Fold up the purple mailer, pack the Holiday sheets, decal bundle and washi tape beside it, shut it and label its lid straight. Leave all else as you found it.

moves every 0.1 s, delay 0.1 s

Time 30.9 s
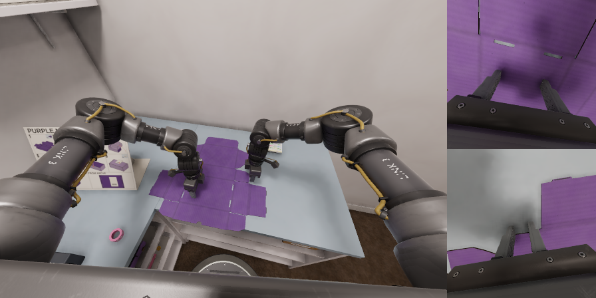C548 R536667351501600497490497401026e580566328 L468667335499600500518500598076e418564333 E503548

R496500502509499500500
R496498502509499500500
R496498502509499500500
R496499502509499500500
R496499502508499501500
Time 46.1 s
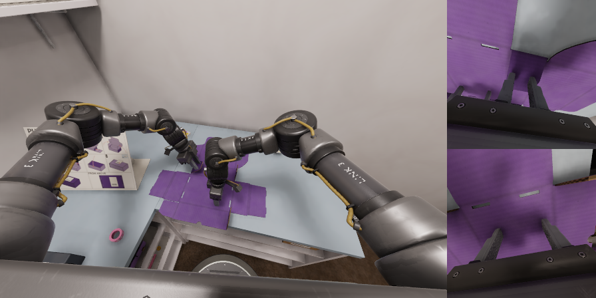C548 R495667327500600500482500402075e549569326 L468659363535593494519500598026e404564329 E503548

L507517500501500504500
L502510501
L499503499500500502500
L492487491501500505500e495482502
L486473479501501509500e488471500
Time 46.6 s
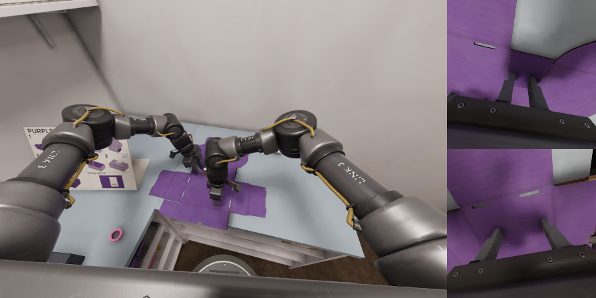C548 R495667327500600500482500402075e548569326 L470664362530595495518500598026e409567330 E503548

L479474467501501509500e479473496
L473486458500502508500
L465497456500503507500
L460503460500503507500
L457507463499502507500
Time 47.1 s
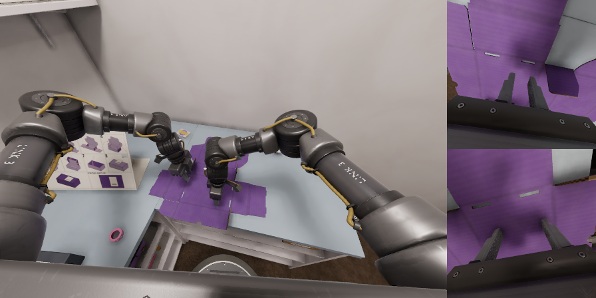C548 R495666327500600500482500402075e548569326 L457655342516599497522500598026e398557327 E503548

L456507466499502506500
L455508466500503506500e471499483
L455508466500503506500e472499482
L455508466500502507500e473499482
L457508469500502507500
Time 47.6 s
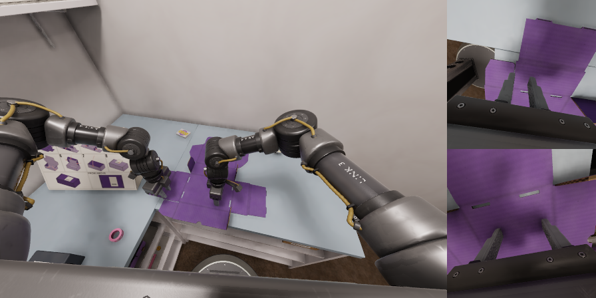C548 R495666327500600500482500402075e549569326 L435658324504600497526502597026e383556318 E503548

L472505481
L489503493
hold
hold
hold
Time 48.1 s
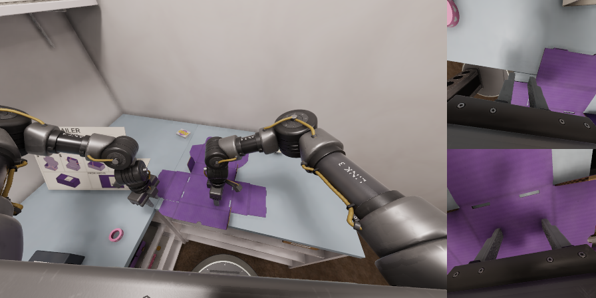C548 R495666327500600500482500402075e549569326 L425659316499600497527503596026e375557313 E503548

hold
hold
L500502504
hold
hold
hold
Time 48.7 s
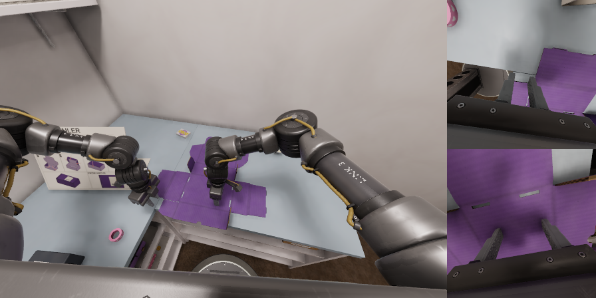C548 R495666327500600500482500402075e549569326 L426659317499600497527503596026e375557313 E503548

L500510501499500500500
L501519500
L502520500
L502515500
L504509501499500501500
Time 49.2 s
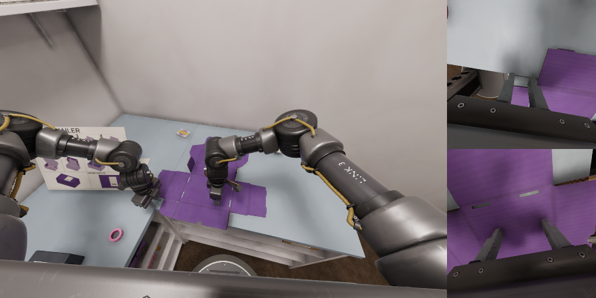C548 R495666326500600500482500402075e549569326 L426665316499600496527504596026e377561314 E503548

L506504501
L509502500
L507502500500500499500
L505501500503500498500
L504501501506500497500
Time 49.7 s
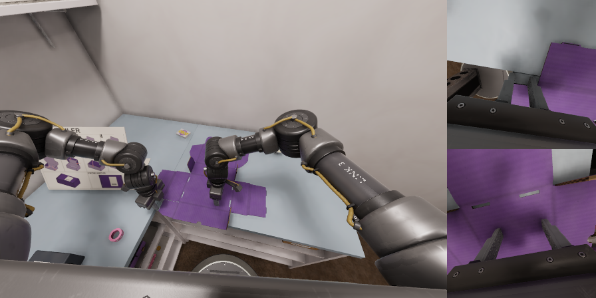C548 R495666327500600500482500402075e549569326 L428667316499600496526504596026e380563316 E503548

L504500501508501497500
L504498501509501497500
L504498501509501496500
L504498500508501496500
L504499500507500496500
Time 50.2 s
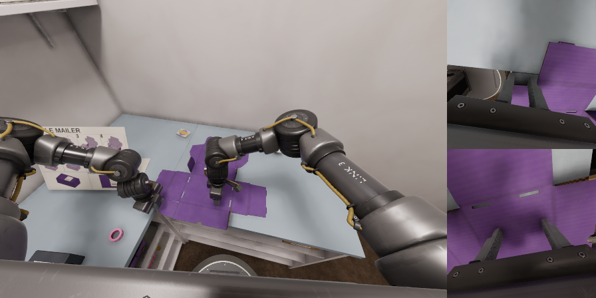C548 R495666327500600500482500402075e549569326 L429666316502599512527488596026e375564312 E503548

L504499500507500497500
L505499500505497497500
L505499499502493498500
L505498499500490499500e508498508
L504496500499490499500e509493509
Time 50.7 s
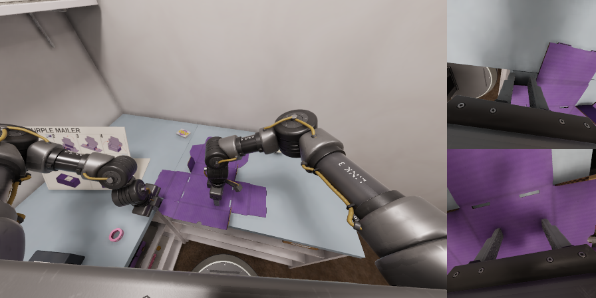C548 R495666327500600500482500402075e549569326 L429665316503598522519478596026e373566309 E503548

L505492500
L506488500498498499500
L508486500496499498500
L510485500495499497500
L513486499493500494500
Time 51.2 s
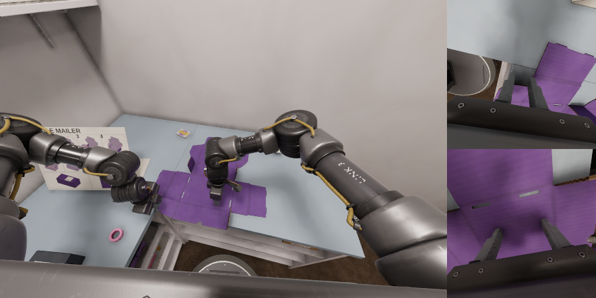C548 R495667327500600500482500402075e549569326 L430660315502598519512481597026e376562313 E503548

L515488499490502492500
L518492499488503490500
L520495499488504489500
L525497498489505487500
L529498497491505486500
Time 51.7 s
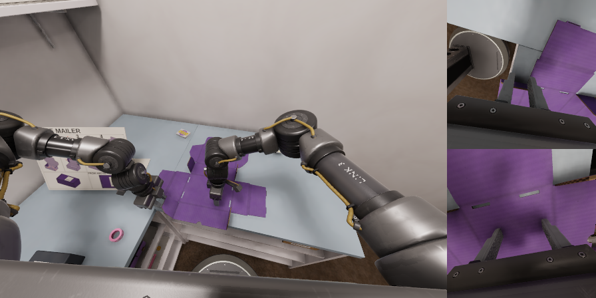C548 R495666327500600500482500402075e549569326 L438655314517599501515496599026e373557311 E503548

L530499496494503487500
L530501497496501488500
L529506496498500491500e508512505
L527512496499500495500e515513511
L524518497500500500500
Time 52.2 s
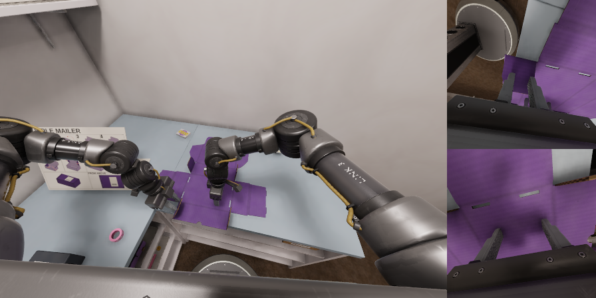C548 R495667327500600500482500402075e549569326 L454656311536593493519501598026e373562311 E503548

L519521498500500503500
L512520499501500504500
L507517500501500504500
L502510501
L500504502500500502540
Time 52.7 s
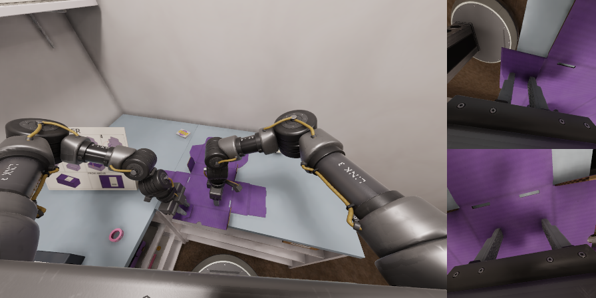C548 R495666327500600500482500402075e548569326 L461664310531595494519500598026e384569318 E503548

L497499502500500505540
L494494502501500508540
L491491504502500510540
L487490505502500511540
L483491504502500511534
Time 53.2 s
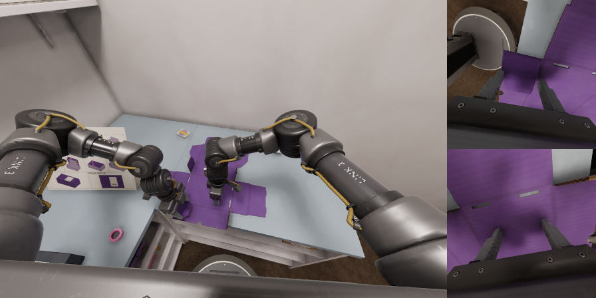C548 R495666327500600500482500402075e548569326 L458662310520598496518500598073e389566322 E503548

L479493505502500511500
L477498507501500511500e513485507
L478501509501500511484
L487502508501500507500
L496500508
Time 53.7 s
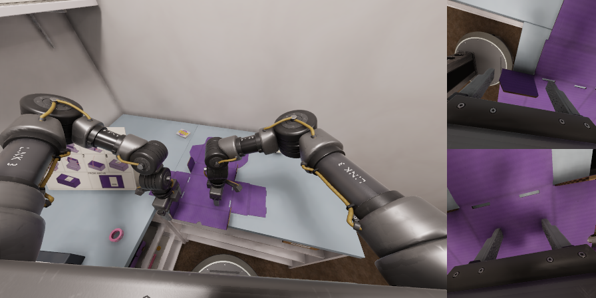C548 R495666327500600500482500402075e549569326 L448659312501600499518500598100e396558326 E503548

L500490511503500500500
L502479516506500499500
L504474522506500499500
L506477528504500499500
L507484537503500499500
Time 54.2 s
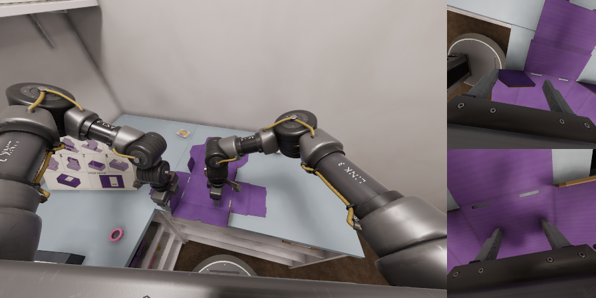C548 R495667327500600500482500402075e549569327 L448651319501600506519494598086e396552327 E503548

L507491540503500499500
L507499541
L507506540503500500500e509502504
L506512535503500500500e508506504
L505515529503500499500e506508503
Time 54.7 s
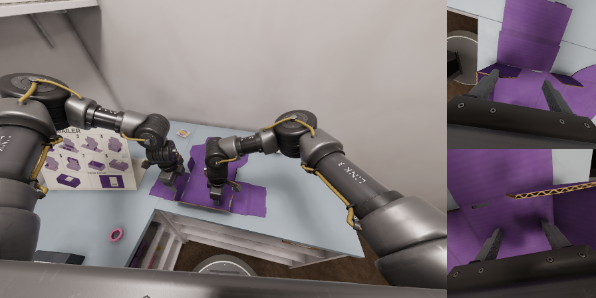C548 R495666327500600500482500402075e549569326 L452647336501600509519491598084e398547327 E503548

L503516521
L502515515
L501514512
L501510513504499500524
L502496518502499500500
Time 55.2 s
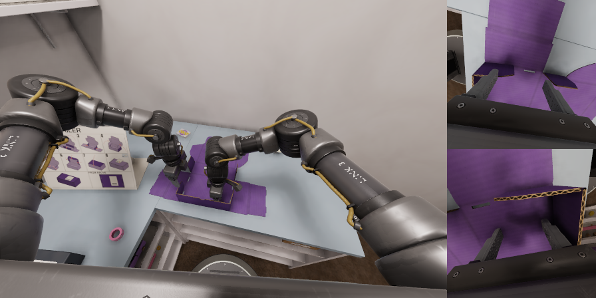C548 R495666328500600500482500402075e549569327 L453649342502600506519493598086e400548329 E503548

L504482525500499500500
L506482534498500500500
L508492540497500501500
L507508540496500501500
L506522535496500501500
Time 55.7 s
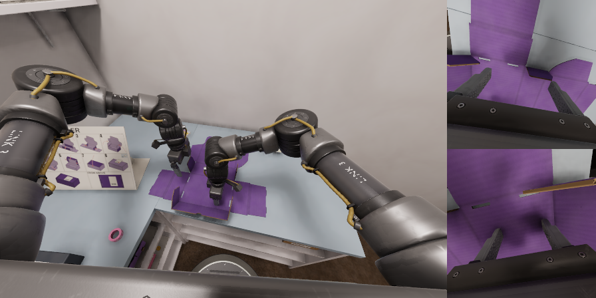C548 R495666327500600500482500402075e549569327 L455643356500600502518498598110e406544330 E503548

L503535521e522520507
L501542509e514525505
L500530502
hold
hold
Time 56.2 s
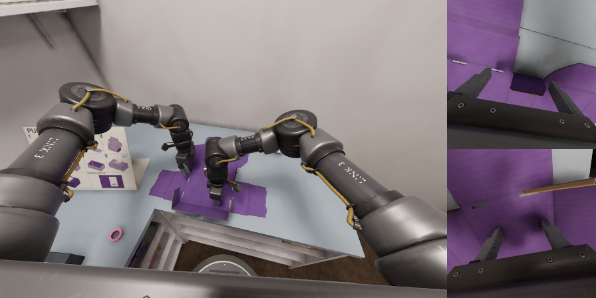C548 R495666326500600500482500402075e549569326 L457658362500600499518501598110e416555333 E503548

L500502501
hold
hold
hold
L499503501
hold
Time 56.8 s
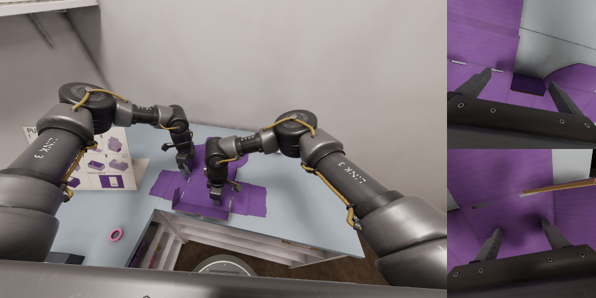C548 R495666327500600500482500402075e549569326 L457658362500600500518500598110e415555333 E503548

hold
L500501502
hold
L500502501
L500504498
L499499494500500499500
L498489491
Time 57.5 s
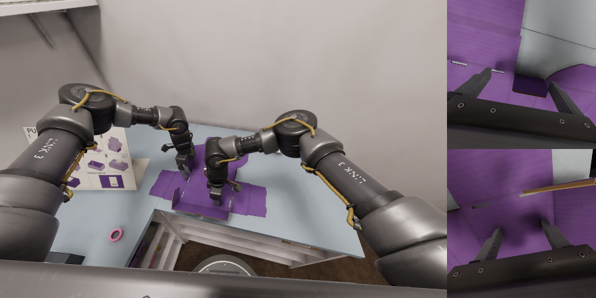C548 R495666327500600500482500402075e548569326 L456659361500600499518501598110e415555333 E503548

L496480487499500500500
L495478480496500501500
L494480474492500502500
L493484470489500502500
L493489468489501502500
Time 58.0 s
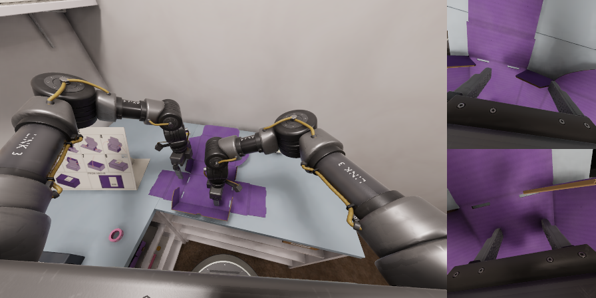C548 R495666326500600500482500402075e548569326 L455648352500600496518504598110e409549331 E503548

L492495469490501502500
L492500471491500502500e496498498
Re499507498 L493505474491500502500e499501499
L495508478491500502500
L496509482491500502500
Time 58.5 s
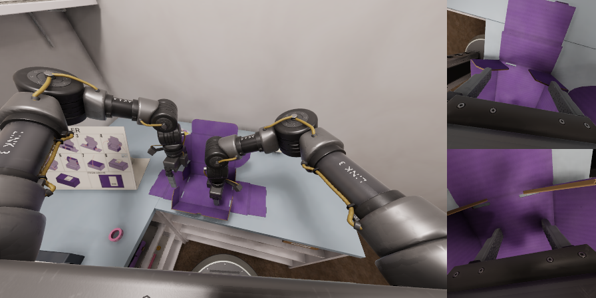C548 R495666327500600500482500402075e548569327 L452645338497599483518517597110e405546330 E503548

L496511486
L497512491498500500500
L498512496501500500500
L499512501
L500511507498500501487
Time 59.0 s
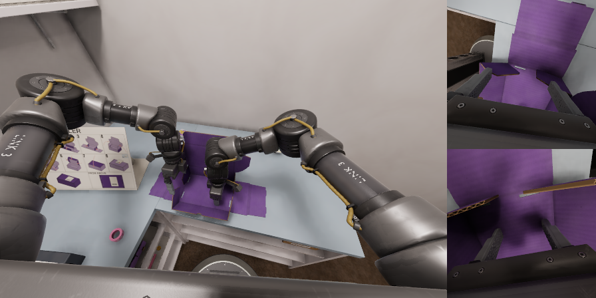C548 R495667327500600500482500402075e548569327 L451647333497598482518518597108e404548330 E503548

L501512511
L501514514498500500467
L501518513501501499500
L500518509506500499469
L500517506510500498500
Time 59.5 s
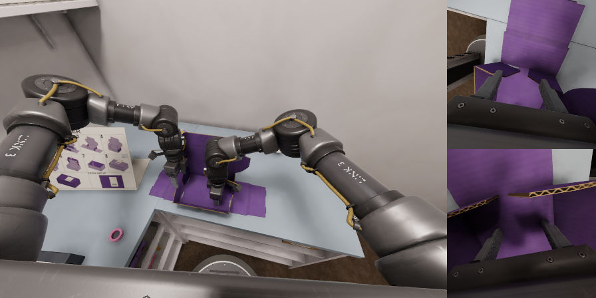C548 R495667327500600500482500402075e548569327 L452649338498599485518515597063e405549330 E503548

L499516503511500498500
L499516502511500498500
L499516500509500499485
L498516499
L498513497500501500500
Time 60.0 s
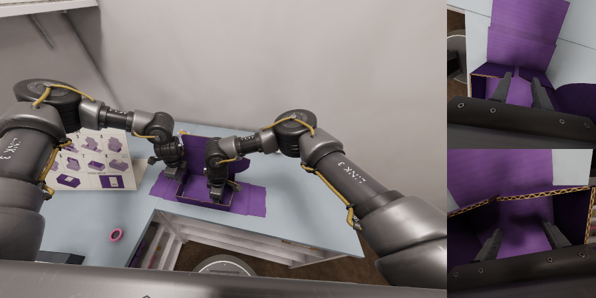C548 R495667327500600500482500402075e548569326 L453651340501600505518495598037e401551328 E503548

hold
R501504501499500500495
R501484503
R501463505
R500449505500499500500e507460504 L497512495
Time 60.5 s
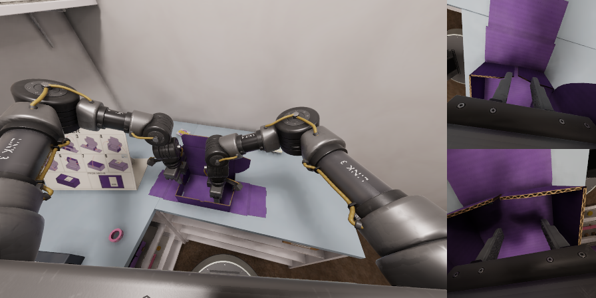C548 R495662326500600499482499402070e549567326 L453651340502600506518493598036e400550327 E503548

R509454503e511454503
R526467500e524462503
R541482497499499500500e539476503 Le505504502
R549493495
R552499494499499500500
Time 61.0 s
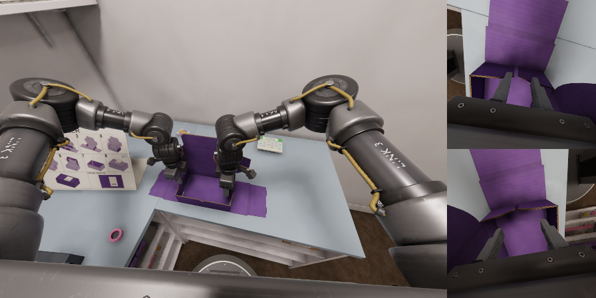C548 R507644327499600500484500401070e559549328 L453651340502600507518493598036e400550327 E503548

R553502493
R551505493
R550510493499499499500
R547518493
R545524493499499500500
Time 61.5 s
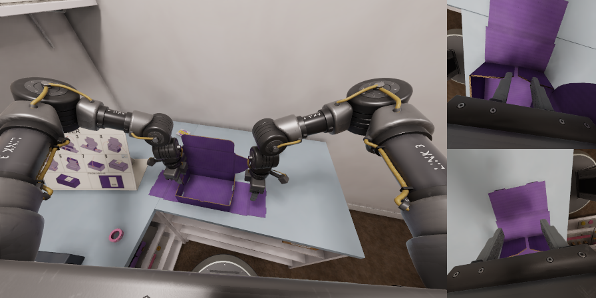C548 R533647323500600499485499401070e585549327 L453651340502600507518493598036e400550327 E503548

R544528492
R544529492
R534523494
R518512497
hold
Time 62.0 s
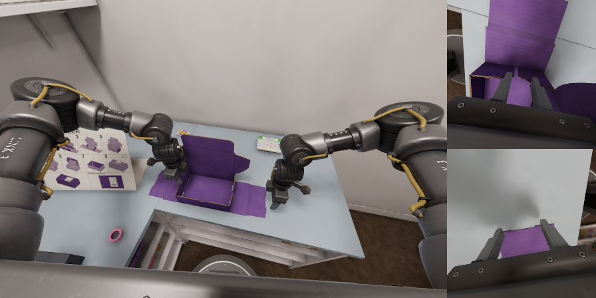C548 R554659319499600498485498401070e605559320 L452651340502600507518493598036e400550327 E503548

hold
hold
hold
hold
R499500500
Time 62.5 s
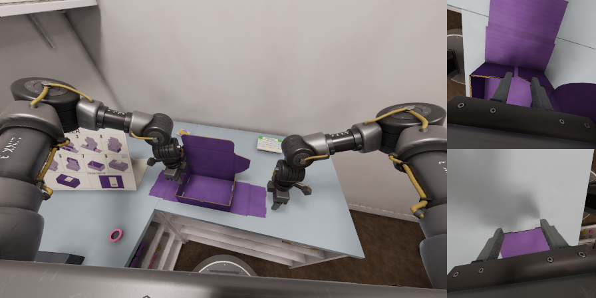C548 R554659319499600498485498401070e607559319 L453651340502600507518493598036e400550327 E503548

hold
R498500501
hold
R499500501
R500502501 L497512496497500501506
R499510501499499500500 L498512498499500501500
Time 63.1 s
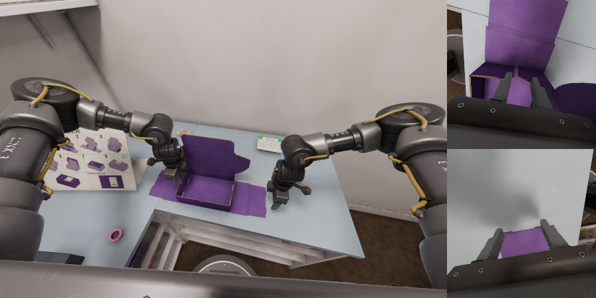C548 R554659319499600498485498401070e606559319 L453651340502600507518493598036e400550327 E503548

R498519501 L499512500501500500500
R498521501 L500512502502500500500
R498516502 L500512503503500500500
R496509503 L500512503
R494504503
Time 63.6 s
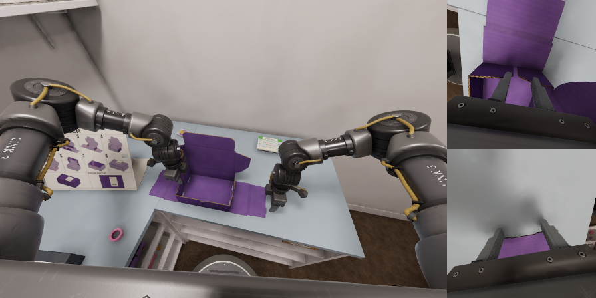C548 R553666320499600498486498401070e606565320 L453651341502599512518488598039e400550328 E503548

R492502503
R492501503
R494501503502499499500
R494500503504499500500
R494498503505499500500
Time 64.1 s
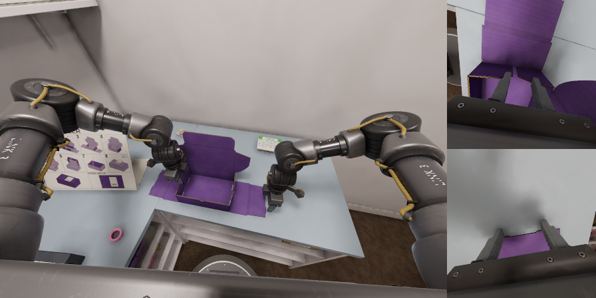C548 R551667320501600499486499401070e602566321 L453651341502599513518487597039e399550328 E503548

R494497503506499500500
R495497503506499500500
R494498503506499501500
R494499503504501501500
R493499502502503501500
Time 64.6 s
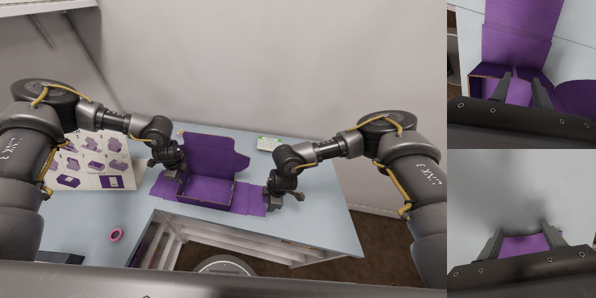C548 R551666320503600509485509401070e601566322 L453651341502599513518487597040e399550328 E503548

R494498502501504501500
R495496502501503502500
R495492503500503505500
R495490504500502509500
R494489504500500514500
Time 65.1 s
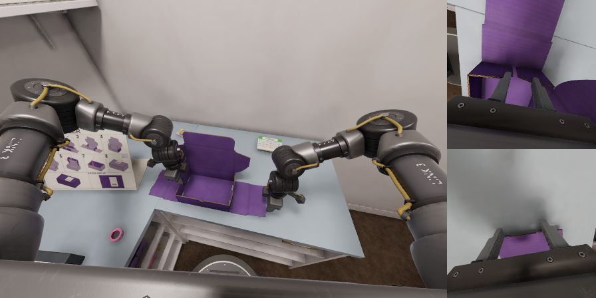C548 R551664320501599511480511403070e601565322 L453651341502599513518487597040e400550328 E503548

R494490504500500517500e545498477
R493490504500500520500
R492490504500499521500
R491488505500498521500
R489488505500498521500
